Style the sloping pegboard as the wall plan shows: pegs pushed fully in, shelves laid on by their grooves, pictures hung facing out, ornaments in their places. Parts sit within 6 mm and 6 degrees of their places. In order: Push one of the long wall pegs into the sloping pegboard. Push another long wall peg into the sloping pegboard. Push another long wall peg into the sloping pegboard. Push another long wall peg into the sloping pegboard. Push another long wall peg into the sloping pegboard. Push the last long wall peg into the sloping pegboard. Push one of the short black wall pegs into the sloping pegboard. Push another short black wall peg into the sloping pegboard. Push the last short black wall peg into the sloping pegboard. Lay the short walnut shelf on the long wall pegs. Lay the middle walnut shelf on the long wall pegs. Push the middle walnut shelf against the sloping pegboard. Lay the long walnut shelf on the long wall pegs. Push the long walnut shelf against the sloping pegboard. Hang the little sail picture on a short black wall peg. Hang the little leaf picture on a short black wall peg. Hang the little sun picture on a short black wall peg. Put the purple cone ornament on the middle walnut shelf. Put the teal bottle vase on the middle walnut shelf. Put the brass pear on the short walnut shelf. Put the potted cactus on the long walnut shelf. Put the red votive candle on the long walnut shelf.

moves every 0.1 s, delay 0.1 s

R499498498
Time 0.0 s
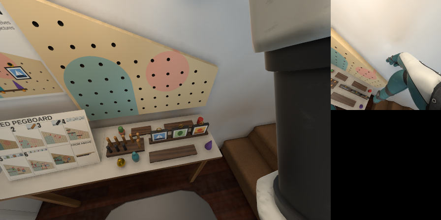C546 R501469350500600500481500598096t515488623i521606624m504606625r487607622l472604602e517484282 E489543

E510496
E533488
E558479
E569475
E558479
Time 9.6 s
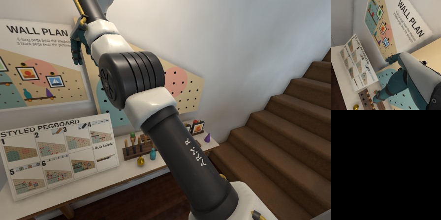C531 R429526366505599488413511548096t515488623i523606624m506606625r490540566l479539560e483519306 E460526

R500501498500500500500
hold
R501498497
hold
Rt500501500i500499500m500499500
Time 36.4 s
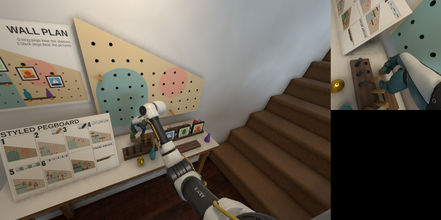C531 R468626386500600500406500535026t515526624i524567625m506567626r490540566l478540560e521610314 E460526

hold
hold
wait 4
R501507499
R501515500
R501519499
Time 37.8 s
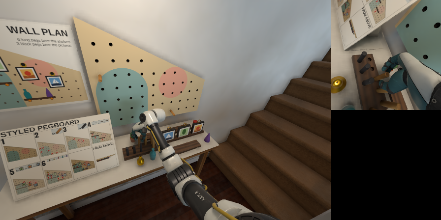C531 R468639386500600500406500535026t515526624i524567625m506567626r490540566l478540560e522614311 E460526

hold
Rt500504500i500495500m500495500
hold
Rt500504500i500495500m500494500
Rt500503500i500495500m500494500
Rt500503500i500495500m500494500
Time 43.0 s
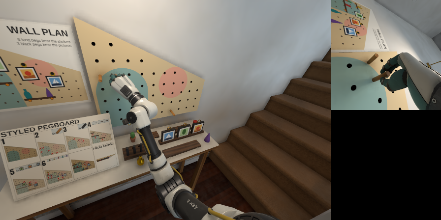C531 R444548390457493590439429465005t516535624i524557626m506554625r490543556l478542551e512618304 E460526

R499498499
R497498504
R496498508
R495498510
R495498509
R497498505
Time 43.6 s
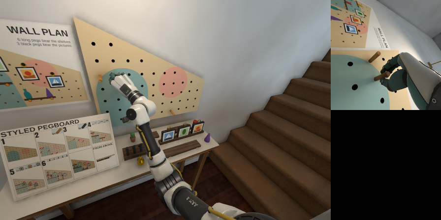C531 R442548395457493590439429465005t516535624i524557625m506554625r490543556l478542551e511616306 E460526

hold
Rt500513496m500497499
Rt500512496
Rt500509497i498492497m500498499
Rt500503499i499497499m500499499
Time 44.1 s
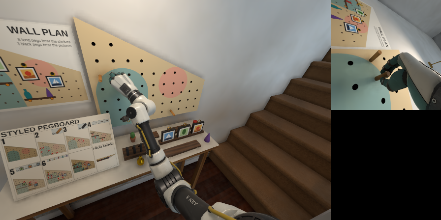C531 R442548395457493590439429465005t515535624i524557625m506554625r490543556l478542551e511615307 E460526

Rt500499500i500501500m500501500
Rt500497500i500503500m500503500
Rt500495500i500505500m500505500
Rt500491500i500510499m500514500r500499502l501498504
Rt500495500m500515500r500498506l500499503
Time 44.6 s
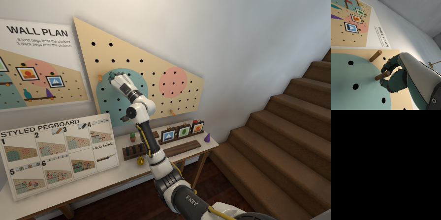C531 R442548396457493590439429465018t515529624i524563625m506561625r490542557l478541552e511615306 E460526

Ri500504500m500509501r500498506l501498506
R500497496t500500501m500501501r500500502l500500503
R504497488r500500502l500500503
R508498480m500498500r500500502l500500502
R511498475499500499500
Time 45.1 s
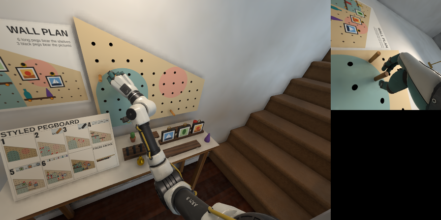C531 R444548391457493590438429465026t515526625i524567625m506568626r490541563l478540557e512618304 E460526

R511499475498499498500r500500502
R511505481492498495500r500500502l501500501
R511513489485496491500
R512524497480496488500
R512533504478498486500
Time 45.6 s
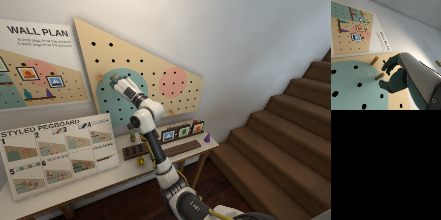C531 R450555384454516587431431476026t515526625i524567625m506568626r490541565l479539559e519620304 E460526

R513539508477500486500
R513540509477500486500
R514542510476501486500
R515542510476501487500
R516543508476502487500
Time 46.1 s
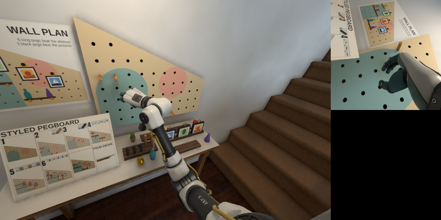C531 R459583389466566567414449507026t515526625i524567625m506568626r490541565l479540559e528617309 E460526

R518543507476502487500
R519543506476502488500
R520543505476503488500
R521543503476503488500
R521544501476503488500
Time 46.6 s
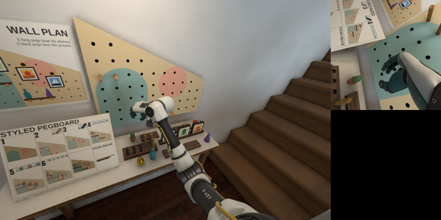C531 R470609391487594530407478528026t515526625i524567625m506568626r490541565l479540559e532612314 E460526

R519542500477503489500
R515537500479502491500
R509529499483502493500
R505520498489502495500
R502509498495501498500
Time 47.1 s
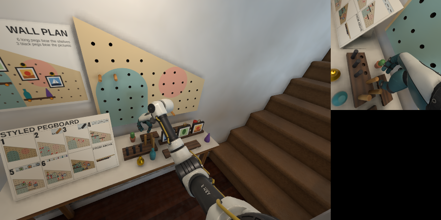C531 R477626390500600501406500535026t515526625i524567625m506568626r490541565l479540559e529609316 E460526

hold
hold
hold
R499507499
R498516499
R499520498
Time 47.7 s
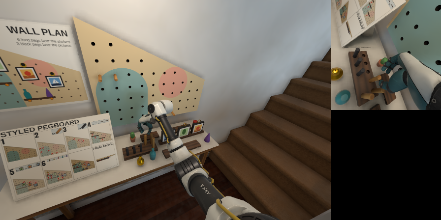C531 R477629390500600500406500535026t515526625i524567625m506568626r490541565l479540559e528610316 E460526

R500518499
R500517499
R500513499
R500507498
hold
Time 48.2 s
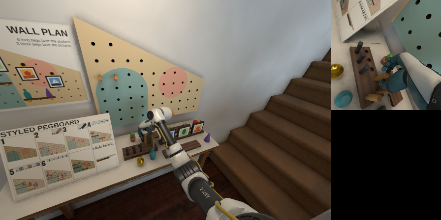C531 R477638390500600500406500535026t515526625i524567625m506568626r490541565l479540559e529612313 E460526

hold
hold
Rt500506500i500495500m500494500
hold
Rt500506500i500495500m500494500
Rt500506500i500495500m500494500
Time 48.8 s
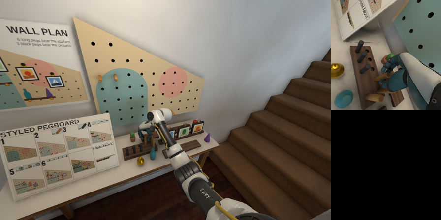C531 R477639390500600500406500535016t515531625i524563625m506563626r490541565l479540559e529612313 E460526

Rt500505500i500495500m500494500
Rt500504500i500494500
Rt500508497i499497499m500497498
Rt501515494i498495497m500495496r500500497l500500498
R500493499
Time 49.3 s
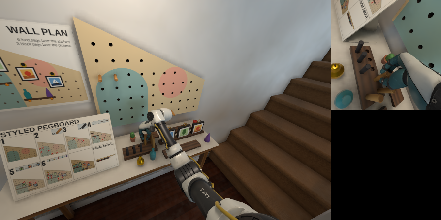C531 R477639390500600500406500535007t515536625i524559626m506558626r490541565l479540559e529612313 E460526

R500483499t502515495i499493498m500493497r500500497l501500497
R498476498503498500500t502516494i498491497m500491496r500500497
R495477497506495501500t501517494i498490497l501500498
R486478495510491503500t501517493r500500497l500500498
R472476492515488505500l500500498
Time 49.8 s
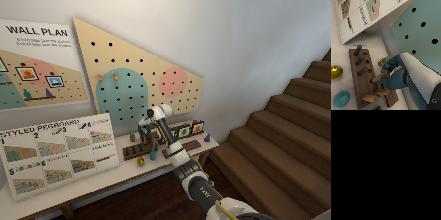C531 R474629390498600508404495528006t516538624i524559625m507558625r490540560l479540555e528611314 E460526

R463474488519486507500r500501497l500500498
R460473487520486509500
R464473488521487510500m499490496r500501498l500501498
R469474491522489510500
R475473493523491511500
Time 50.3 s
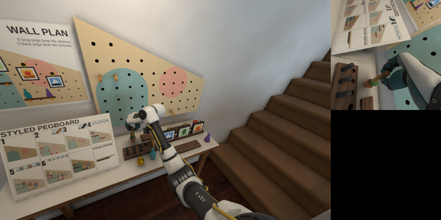C531 R456617386479590538403477502006t516538624i524559625m506558625r491541557l479540552e522616308 E460526

R481470494523492511500r499501499l500501499
R487467493523493511500
R490463491524495511500
R490461489525497510500
R488461487525499509500
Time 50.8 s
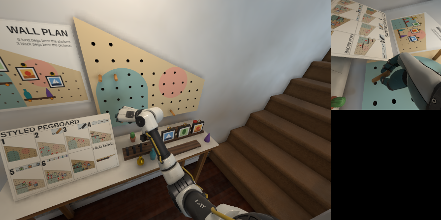C531 R445596384457556571411463475006t516537624i524559625m506557625r490542556l478541551e523622303 E460526

R484466485525500508500
R479475482526501506500
R477484481525503504500
R478492479524504503500
R483498482520504502500
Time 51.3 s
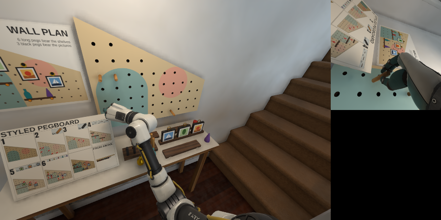C531 R435583376456514589413470461005t516537624i524559625m506557625r490542556l478541551e509628288 E460526

R491500488515503501500
R496500493509502500500
R499499497504501500500
hold
hold
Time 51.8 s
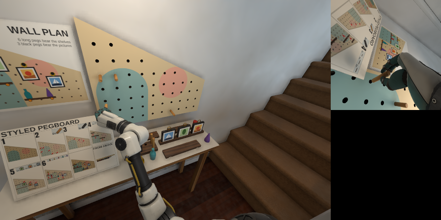C531 R433583373459500591412475460005t516537624i524559625m506557625r490542556l478541551e506630281 E460526

hold
hold
R498498506501497500500
R496498514501494501500
R496499518501495501500
R496499516501496500500
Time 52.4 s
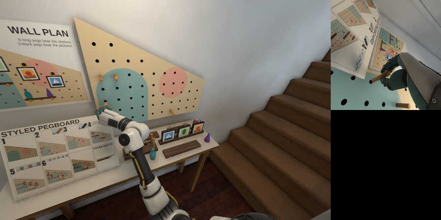C531 R431583379453498588415475454005t516537624i524559625m506557625r490542556l478541551e510628288 E460526

R495498511
R496497508
R496498506
R497498505
R498498503t500517494r500501499
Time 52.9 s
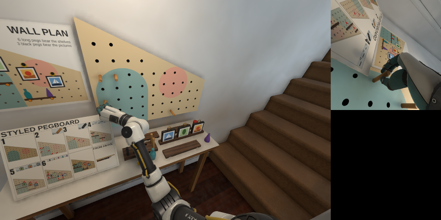C531 R429583383452498588415475453006t516538624i524559625m506557625r490542556l478541551e510625293 E460526

hold
hold
hold
R497498503
R495498509
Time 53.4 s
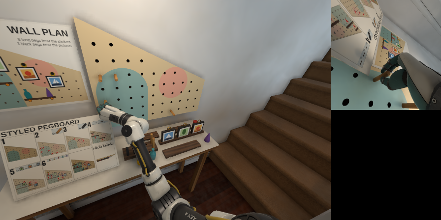C531 R428583385452498588415475453006t515537624i524559625m506557625r490543556l478541551e509624294 E460526

R494498511
R495498510
R497498505
hold
hold
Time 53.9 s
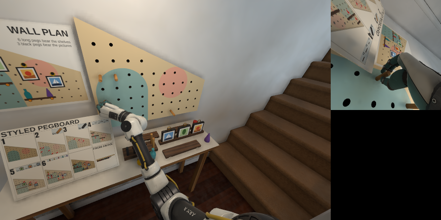C531 R426583389452498588415475453006t515537624i524559625m506557625r490543556l478541551e508622297 E460526

hold
Rt500509497i499495498m500495498
Rt500499500i500499500m500499500
Rt500498500i500502500m500502500
Rt500496500i500504500m500504500
Rt500492500i500509500m500510500r500499502l500499501
Rt500491500i500509500m500510500r500498506l501497503
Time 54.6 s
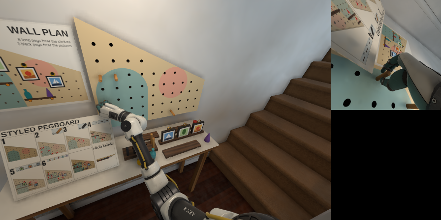C531 R426583389452498588415475453016t515532624i524563625m506562625r490543556l478541551e508622297 E460526

Rt500494500i500504500m500506500r500499504l501498505
Rm500501500r500497504
R502498493r500499505l500500502
R506498485l500501503
R509498478r500501504
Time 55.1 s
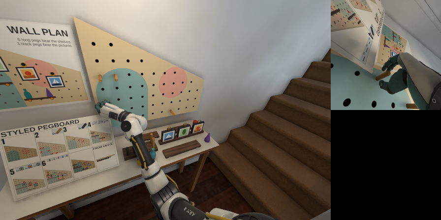C531 R428583386452498588415475453026t515526624i524567625m506568625r490540564l479539557e509623295 E460526

R511498474l500500502
R511499477497500500500l500500501
R511500484490499498500
R514504493484499496500l501500501
R520510502479501495500
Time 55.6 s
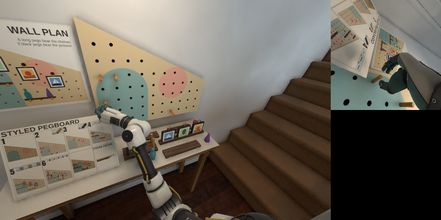C531 R433584377451508587415472455026t515526624i524567625m506568625r490540566l478540559e513627291 E460526

R525515509476503494500
R527517513476505493500
R527519515476506492500
R527520516476507492500
R529520516477508493500
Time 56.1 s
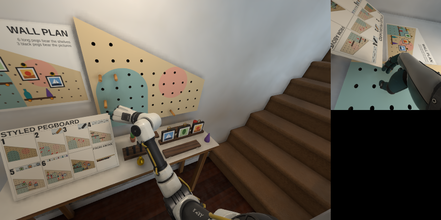C531 R447596383461550578409467475026t515526624i524567625m506568625r490540566l479539559e523623301 E460526

R530520515477508493500
R530520514477508493500
R532521514477509493500
R532521512477509493500
R533520510477509493500
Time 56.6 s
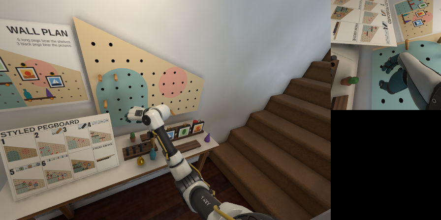C531 R466611391482585550403476506026t515526624i524567625m506568625r490540566l479539559e533616310 E460526

R533520509477510493500
R532520508477510493500
R528520506478509494500
R524519504480509496500
R517515502483508497500
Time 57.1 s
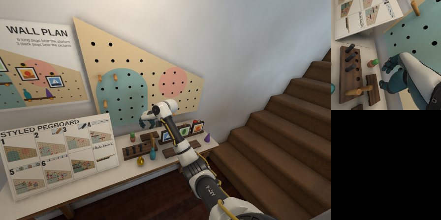C531 R482622394497599516404492527026t515526624i524567625m506568625r490540566l479539559e537608317 E460526

R510510500487506498500
R503505499493503499500
R501501498498501499500
hold
hold
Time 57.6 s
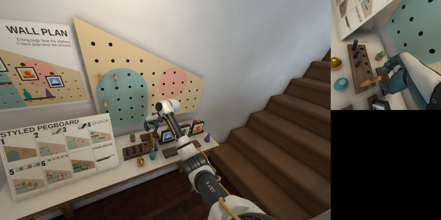C531 R486627394500600500406500535026t515526624i524567625m506568625r490540566l479539559e536606318 E460526

hold
R500507499
R500515499
R500519499500501500500
R500518499
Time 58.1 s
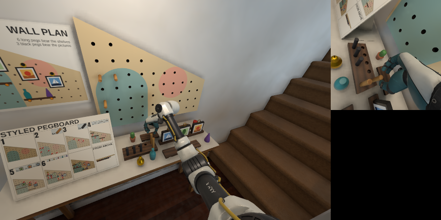C531 R486632394500600500406500535026t515526624i524567625m506568625r490540566l479539559e536608317 E460526

R500516499
R500513499
R500508498
hold
hold
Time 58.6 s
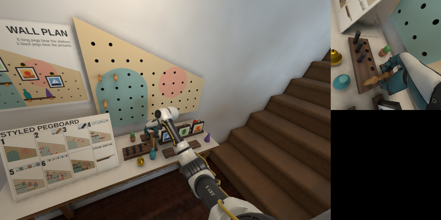C531 R486639394500600500407500536026t515526624i524567625m506568625r490540566l479539559e536610315 E460526

hold
Rt500504500i500495500m500495500
hold
Rt500504500i500495500m500495500
Rt500504500i500495500m500495500
Ri500495500m500495500
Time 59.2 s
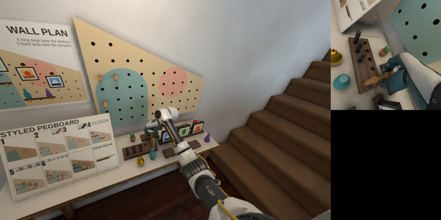C531 R486639394500600500407500536017t515530624i524562625m506562625r490540566l479539559e536610315 E460526

Rt500503500i500495500m500495500
Rt500504500m500496500
Rt500502500i500498500
R500498499t501506498i499497499m500497498r500500499
Rt501513495i498493497m500494496r500500497l500500497
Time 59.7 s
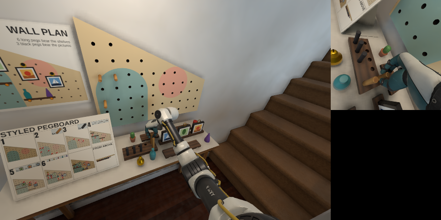C531 R486639394500600500407500536009t515533625i524557626m506557626r490540566l479539559e536610316 E460526

R500496499t502519493i498491496m499491495
R499487499r500500497
R500478499501499499500t501512497i499494498m500494498r500500497l501500498
R500476498504496499500r500500497l501501498
R500478498509493499500r500500497l501501498
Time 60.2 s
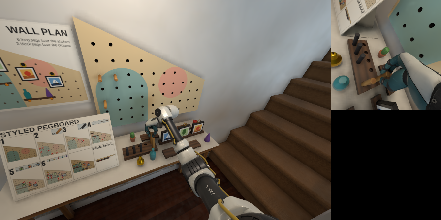C531 R486633394501600501406500535006t515535624i524556625m506556625r490540562l479540556e536608317 E460526

R499477498515490498500r500500497l500500498
R499476498519487497500
R499475499521486497500m499494497r500501497l500500498
R499475499522485497500
R499475499522485497500
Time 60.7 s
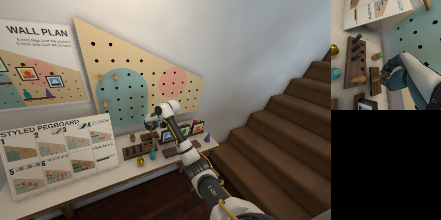C531 R485621396501595532401497513006t515535624i524557625m506556625r490541558l479540553e541610315 E460526

R499474499522485497500r499501499l500501499
R498475498522486497500
R498475498523486496500t500512495i498493497m500494497r499501499
R498474497523486496500t500511496r500501499l500501499
R498474497523487496500i499493498
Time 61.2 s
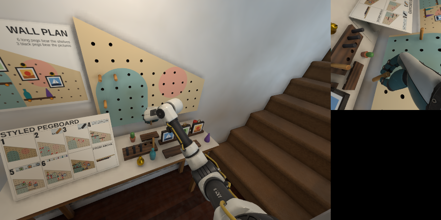C531 R484606397492570571402506483006t515535624i523556625m506556625r490542556l478542551e548611313 E460526

R497475496523487496500t501513496i499493498r500501499
R497475496523487495500
R497475495523487495500
R497476495523487495500
R497477495523487495500
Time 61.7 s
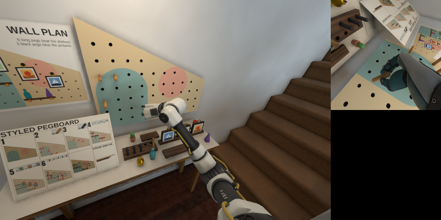C531 R482592396477536590409526467006t515535624i524556625m506556625r490543555l478542551e557609312 E460526

R497479495523487495500t501515495i498492497m499493497
R497482495523489495500
R497486495520490495500m500493497
R498491496516492496500t500511496i499494497m500495497
R500495498511495497500
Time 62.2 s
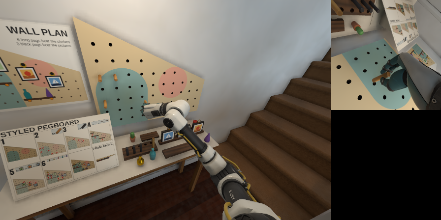C531 R480583394461506592419546463006t515535624i524556625m506556625r490543555l478542551e565606310 E460526

R500498498506497498500i499494498m500495498
hold
R499498499500500500500
hold
hold
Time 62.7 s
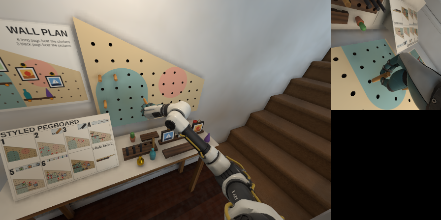C531 R480583394458500591421550464006t514535623i524556625m506557625r490543555l478542551e567606310 E460526

R498498506499498500500
R496498513499497500500
R494498516499497499500
R493498514499498499500
R494497511
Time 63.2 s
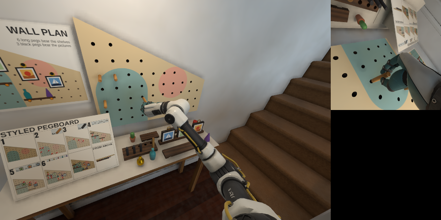C531 R478583400455502589423550460006t514535623i524556625m506557625r490543555l478542551e559606313 E460526

R496497508500499500500
R497497506
R497498505t502511497m500493497
R497498503
hold
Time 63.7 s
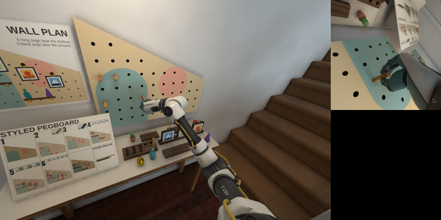C531 R476583405454502589424550459006t515535624i524556625m507557625r490543555l478542551e554606315 E460526

hold
R500498498
R500498499
R498498504
R495498509
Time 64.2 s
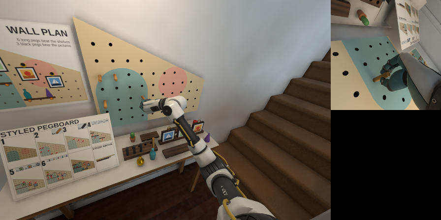C531 R476583406454502589424550459006t515535624i524556625m507556625r490543555l478542551e552606316 E460526

R494498511
R494498509
R497498504
R499498500
Rt501514495i498493497
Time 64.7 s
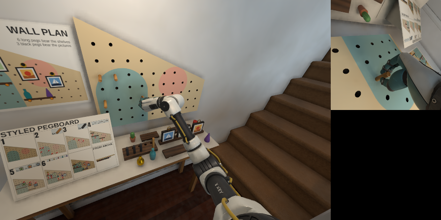C531 R474583410454502589424550459006t515535624i524556625m507556625r490543555l478542551e547606317 E460526

Rt501515495i498492497m499493497
Rt501512496i498494497m499494497
Rt500504499i500498499m500498499
Rt500499500i500501500m501501500
Rt500496500i500503500m501503500
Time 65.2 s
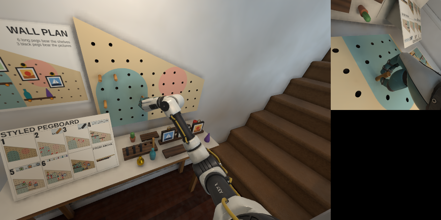C531 R474583410454502589424550459008t515534624i524557625m507557625r490543555l478542551e547606317 E460526

Rt500495500i500505500m500505500
Rt500491500i500511500m500511500r500498504l500498504
Rt500494500i500509500r500499503l500499503
Rt500497500i500505500m500505500r500498507l501498506
R501498497r500499504l500500503
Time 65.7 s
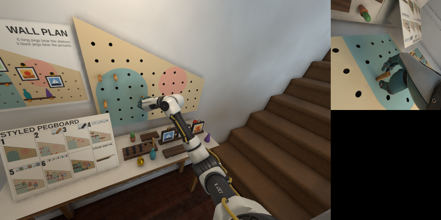C531 R474583410454502589424550459027t515526624i524568625m507568625r490541560l478540554e547606317 E460526

R504498490l500500503
R508498481r500500502l500500502
R511498475r500500502
R511498473499500500500r500500502
R508499479493503501500r500500502l501500501
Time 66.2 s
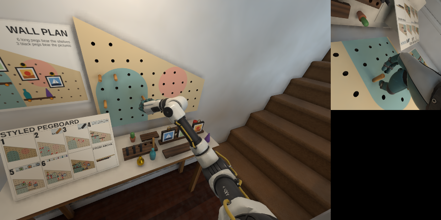C531 R478583400455504589423549459027t515526624i524567625m507568625r490540564l478540558e559606314 E460526

R505501486487506503500r500500502
R503505490481509503500l500499501
R504509491478511504500l500499501
R505513492477513504500
R506516493477513504500
